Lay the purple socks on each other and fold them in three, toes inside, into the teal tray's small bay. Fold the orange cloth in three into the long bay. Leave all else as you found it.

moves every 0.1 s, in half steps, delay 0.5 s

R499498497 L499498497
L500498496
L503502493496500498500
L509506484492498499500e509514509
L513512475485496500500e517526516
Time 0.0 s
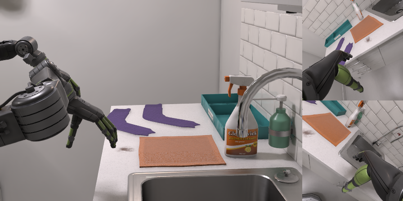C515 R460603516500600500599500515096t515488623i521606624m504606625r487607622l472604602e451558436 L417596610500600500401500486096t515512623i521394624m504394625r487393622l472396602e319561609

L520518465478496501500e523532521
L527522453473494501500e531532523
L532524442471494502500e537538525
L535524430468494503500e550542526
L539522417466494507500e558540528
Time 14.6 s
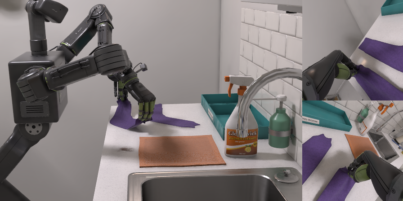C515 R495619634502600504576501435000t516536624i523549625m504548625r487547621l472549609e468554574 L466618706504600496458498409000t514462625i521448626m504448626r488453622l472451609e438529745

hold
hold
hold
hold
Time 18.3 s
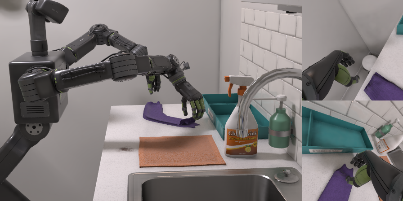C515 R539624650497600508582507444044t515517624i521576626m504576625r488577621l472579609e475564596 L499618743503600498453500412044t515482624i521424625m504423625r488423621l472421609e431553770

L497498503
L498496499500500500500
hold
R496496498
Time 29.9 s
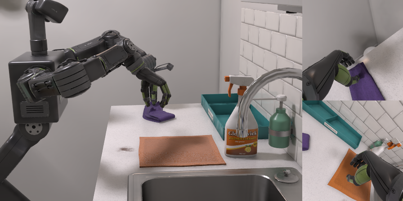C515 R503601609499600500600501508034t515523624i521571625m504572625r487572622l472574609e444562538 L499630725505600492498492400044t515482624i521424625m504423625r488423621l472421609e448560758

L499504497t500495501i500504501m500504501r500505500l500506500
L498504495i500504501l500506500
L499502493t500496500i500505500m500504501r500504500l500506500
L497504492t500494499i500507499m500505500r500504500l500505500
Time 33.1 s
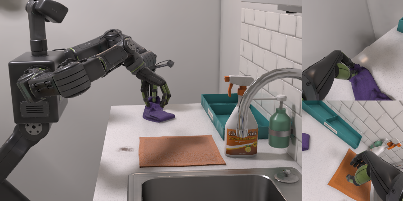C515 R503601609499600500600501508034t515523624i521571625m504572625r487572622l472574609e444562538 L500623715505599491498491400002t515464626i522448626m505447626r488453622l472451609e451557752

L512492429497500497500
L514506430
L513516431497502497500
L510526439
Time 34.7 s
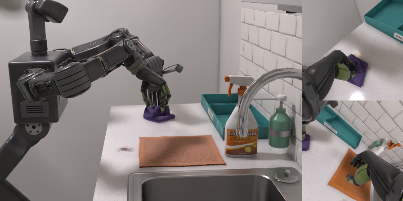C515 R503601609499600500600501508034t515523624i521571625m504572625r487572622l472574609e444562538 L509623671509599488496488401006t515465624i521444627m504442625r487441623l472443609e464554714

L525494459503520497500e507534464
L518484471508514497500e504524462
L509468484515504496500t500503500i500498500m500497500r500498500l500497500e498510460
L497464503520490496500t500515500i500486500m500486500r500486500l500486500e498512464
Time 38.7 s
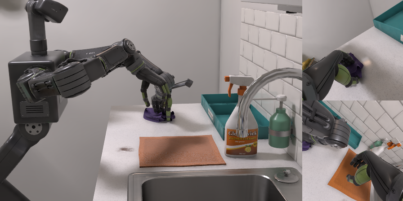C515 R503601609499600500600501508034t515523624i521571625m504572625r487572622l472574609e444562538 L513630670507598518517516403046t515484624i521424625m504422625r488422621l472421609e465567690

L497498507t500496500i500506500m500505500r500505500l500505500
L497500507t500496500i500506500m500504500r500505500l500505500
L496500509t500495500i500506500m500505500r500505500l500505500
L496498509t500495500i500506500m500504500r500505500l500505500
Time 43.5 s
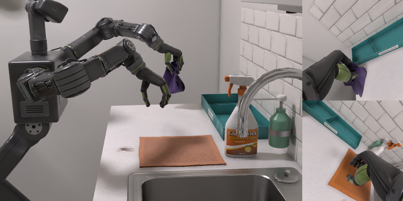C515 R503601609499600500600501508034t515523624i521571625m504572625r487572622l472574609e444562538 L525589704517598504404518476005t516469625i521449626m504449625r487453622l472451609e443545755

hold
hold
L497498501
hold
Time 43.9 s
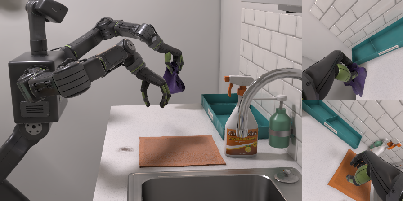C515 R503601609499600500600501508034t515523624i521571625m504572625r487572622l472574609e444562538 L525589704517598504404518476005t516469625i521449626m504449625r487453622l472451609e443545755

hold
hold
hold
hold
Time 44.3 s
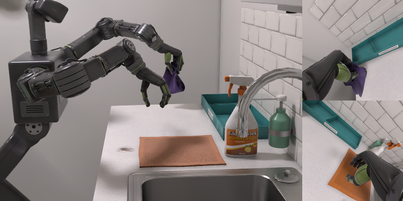C515 R503601609499600500600501508034t515523624i521571625m504572625r487572622l472574609e444562538 L525589704517598504404518476005t516469625i521449626m504449625r487453622l472451609e443545755

L497498501
hold
L504498502500502500500
L519498502501504498500
L542498504502508496500e515506487
L569498507502514495500e523510477
L589496507501516492500
L598496506500518491500
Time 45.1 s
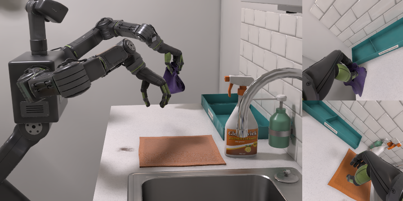C515 R503601609499600500600501508034t515523624i521571625m504572625r487572622l472574609e444562538 L525589704517598504404518476005t516469625i521449626m504449625r487453622l472451609e443545755

L602496508500518489500
L602496508500518489500
L600500507501518487500e547538440
L596508506500516485500e548544432
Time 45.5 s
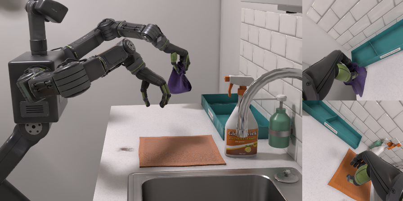C515 R503601609499600500600501508034t515523624i521571625m504572625r487572622l472574609e444562538 L535589704519598504404520483005t517469625i521449626m504449625r487453622l472451609e446546752

L586522503499512482500e541554433
L574544500499506478500
L560556498500502476500
R497496501 L542562499499502482500
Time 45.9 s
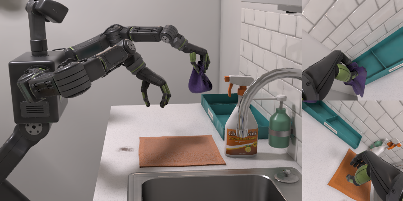C515 R503601609499600500600501508034t515523624i521571625m504572625r487572622l472574609e444562538 L558588706525597501403526495005t517469625i521449626m504449625r487453622l472451609e455554744

L522564501500500491500
L504562502501500498500
L488558501501500507500
L479552504501498513500
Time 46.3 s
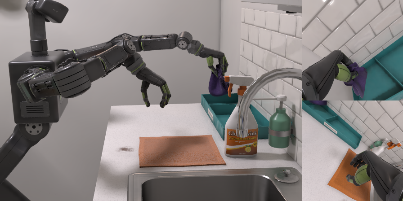C515 R503601609499600500600501508034t515523624i521571625m504572625r487572622l472574609e444562538 L578594706537593498407537504005t517469625i521449626m504449625r487453622l472451609e464565730

L472548503499500517500
L470542504500500520500
L471538502502500521500t500480494i499511496m500503498r500499500l500498500
L473530501502500521500t499491497i500500499m500494500r500492501l499493501
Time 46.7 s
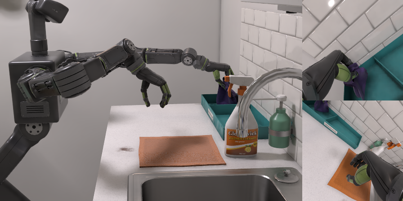C515 R503601609499600500600501508034t515523624i521571625m504572625r487572622l472574609e444562538 L584608706543590498410543505005t517469625i521449626m504449625r487453622l472451609e467575724

L476522500500500515500t498503499i500486500m500485500r499482501l499481501
L482512501500500511500t498509499i500481499m500482500r500481500l500480500
L488506503t499510500i500482498m500485500l501487499
L488502501i500486498m500489500r501491499l501493499
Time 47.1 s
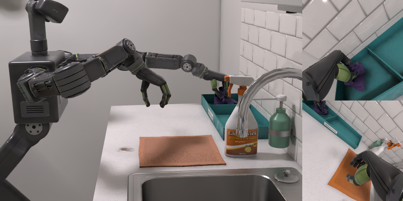C515 R503601609499600500600501508034t515523624i521571625m504572625r487572622l472574609e444562538 L579621707530595499405530504005t517469625i521449626m504449625r487453622l472451609e466579726

L490492502t500502500i500491498m500493500l501496499
L492478503i500495499e501480503
L490462502501500503500t500497500i500496501m500496501r500500501l500499500e498474499
L487444501t501492499i500502501m500501500r500501500
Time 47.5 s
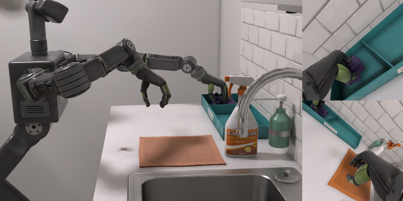C515 R503601609499600500600501508034t515523624i521571625m504572625r487572622l472574609e444562538 L575625707521598499402521504020t515472624i521438626m504436625r487437622l471434610e467579725

L481438498498500504500t501486498i500506501m500504500
L472440499500500504500t500503500i500502501m500503500r500499500
L468448499500500504500i500504501m500503501r500499500l500499500
L471464500i500503500m500502500
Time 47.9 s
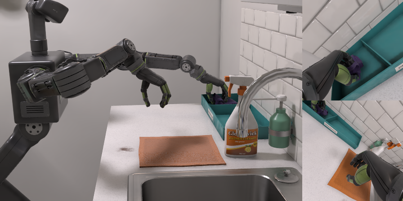C515 R503601609499600500600501508034t515523624i521571625m504572625r487572622l472574609e444563538 L574624707520598499402520504039t515478624i521423624m504425625r488428621l473427609e466577728

L480480500499500502500m500502500
L491490500499500502500
hold
hold
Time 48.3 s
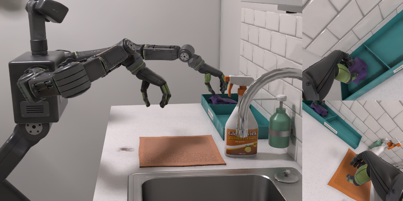C515 R503601609499600500600501508034t515523624i521571625m504572625r487572622l472574609e444562538 L570612706517598500402517505027t516469623i521426625m504426625r488429622l472427609e464570731

hold
L495498502
hold
hold
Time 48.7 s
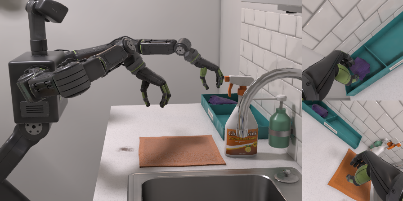C515 R503601609499600500600501508034t515523624i521571625m504572625r487572622l472574609e444562538 L566607706516599499401516504034t515478624i521429625m504429625r488428622l472426609e463566735

hold
hold
hold
hold
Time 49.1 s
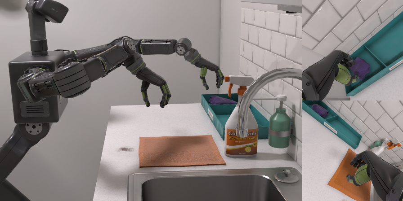C515 R503601609499600500600501508034t515523624i521571625m504572625r487572622l472574609e444562538 L566607706515599499401515504034t515478624i521429625m504429625r488428622l472426609e463566735

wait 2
L497498501
hold
R496500505 L493498501
R490506517501500498500 L480496500
R484516537502502496500 L463492499501500503500e482480529
R474530563504502495500 L437488498500500504500e472470549
R465540583505502494500 L414486497500500504500e461466563
R460546594505504494500 L399486495500498504500e456470564
R462546590505504494500 L395490490499498506500e455474557
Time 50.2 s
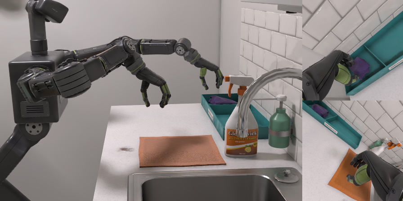C515 R503601610499600501600501508034t515523624i521571625m504572625r487572622l472574609e444562538 L565607706515599499401515504034t515478624i521429625m504429625r488428622l472426609e462566735

R469536569505502494500 L393500485498498505500e455480552
R480522546 L392508478496496505500e461486544
R488510523503500499500 L389518470496496505500e466492537
L386522467496496505500e471498531
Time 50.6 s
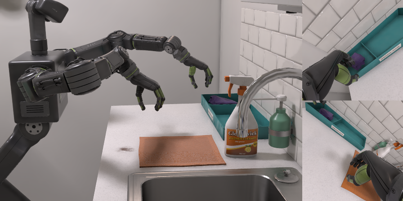C515 R497609624503600504600496507034t515523624i521571625m504572625r487572622l472574609e451562543 L550605705513599500401513504034t515478624i521429625m504429625r488428622l472426609e456560746

L384524466496494505500e473496525
L386524467497494503500e481498518
L391524469497494503500e488500512
L401522471497496503500e493498506
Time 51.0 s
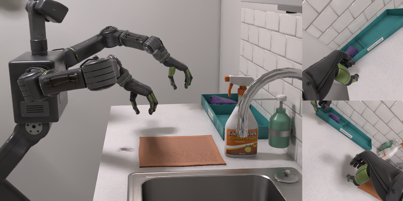C515 R491616639507600507600493505034t515523624i521571625m504572625r487572622l472574609e461562556 L527606701510599498401511502034t515478624i521429625m504429625r488428622l472426609e446555758

L427516478497498503500
L454510486498498504500
L478504495
L493500497
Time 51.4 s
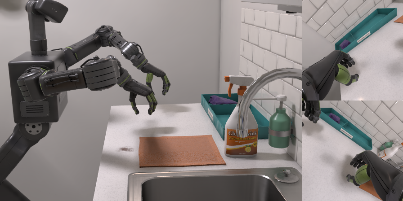C515 R491616639507599507600493505034t515523624i521571625m504572625r487572622l472574609e462562556 L502611694509600496400509497034t515478624i521429625m504429625r488428622l472426609e440554764

hold
hold
hold
hold
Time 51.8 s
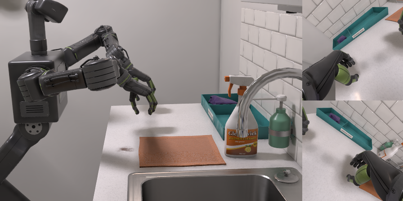C515 R491616639507600507600493505034t515523624i521571625m504572625r487572622l472574609e462562556 L488615690507600494400507495034t515478624i521429625m504429625r488428622l472426609e439554765

hold
L499496497
hold
L498498499
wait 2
B500497500
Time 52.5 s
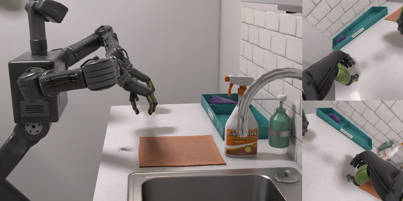C515 R491616639507600507600493505034t515523624i521571625m504572625r487572622l472574609e462562556 L488615690507600494400507495034t515478624i521429625m504429625r488428622l472426609e439554765

B499490500
B499480500
B498470500
B498461500
B497453500
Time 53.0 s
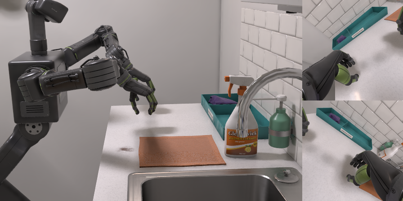C515 R491616639507600507600493505034t515523624i521571625m504572625r487572622l472574609e462562556 L488615689507600494400507495034t515478624i521429625m504429625r488428622l472426609e439554764

B497447501
B496443501
B496440500
B496438500
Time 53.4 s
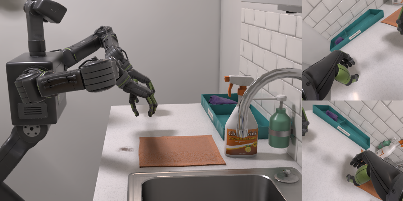C515 R491616629507600507600493505034t515523624i521571625m504572625r487572622l472574609e462563548 L488615680507600494400507495034t515478624i521429625m504429625r488428622l472426609e440554756

B496438501
B496440501
B496443500
B497449500
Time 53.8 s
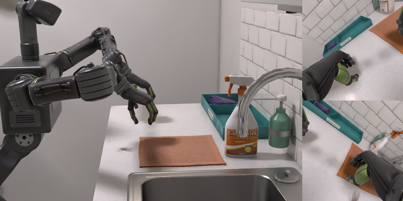C515 R491616605507600507600493505034t515523624i521571625m504572625r487572622l472574609e462563526 L488615655507600494400507495034t515478624i521429625m504429625r488428622l472426609e440554734

B497456500
B498463500
B498472500
B499481501
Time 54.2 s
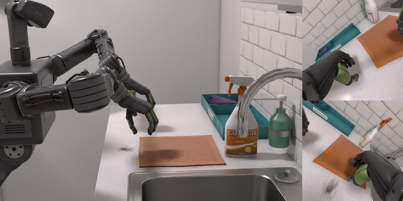C515 R492616577507599507600493506034t515523624i521571625m504572625r487572622l472574609e463562498 L489615628507600494400507495034t515478624i521429625m504429625r488428622l472426609e440554706

B500491500
R498498505
hold
hold
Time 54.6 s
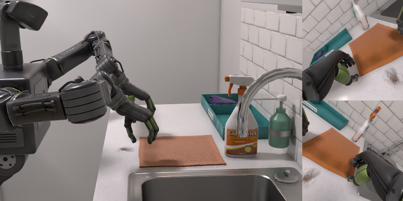C515 R492616558507599507600493506034t515523624i521571625m504572625r487572622l472574609e464562478 L489615609507600494400507495034t515478624i521429625m504429625r488428622l472426609e440554686

hold
hold
hold
hold
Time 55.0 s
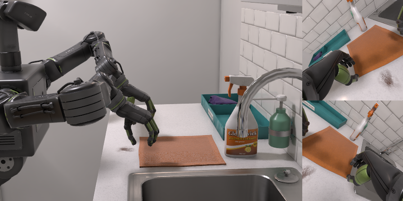C515 R493616555507600507600493506034t515523624i521571625m504572625r487572622l472574609e464562473 L490615606507600494400507495034t515478624i521429625m504429625r488428622l472426609e440554681

hold
hold
R498510499 L500510500
R499526497 L501526498
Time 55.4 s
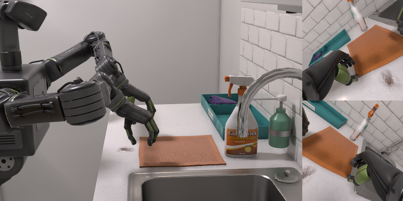C515 R492616555507600507600493506034t515523624i521571625m504572625r487572622l472574609e464562473 L489615606507600494400507495034t515478624i521429625m504429625r488428622l472426609e441554681

R497538497500502500500 L503538499
R499540497 L503542499500502500500
R499538497 L503538499
R498534499 L503534499
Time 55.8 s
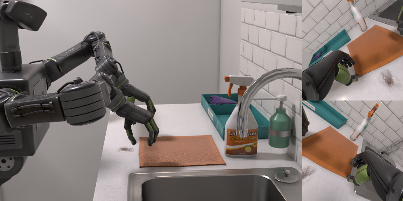C515 R493616555507599507600493506034t515523624i521571625m504572625r487572622l472574609e464563473 L490615606507600494400507495034t515478624i521429625m504429625r488428622l472426609e441554681

R496528498 L500528500499500497500
R498522499 L500522500
R498512499500502500500 L500514500
R498506499 L498508499
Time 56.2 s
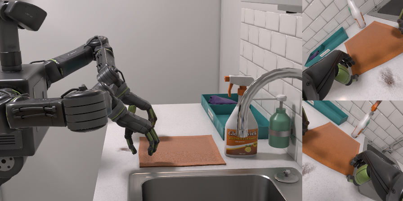C515 R493625555507600507600493505034t515523624i521571625m504572625r487572622l472574609e465567473 L491624606507600494400506496034t515478624i521429625m504429625r488428622l472426609e443559681

R498506499 L498504499
R498506499 L498504499
R500504500 L498506499
R500506500t500502500i500498500m500497500r500497500l500497500 Lt500499500i500502500m500502500r500502500l500503500
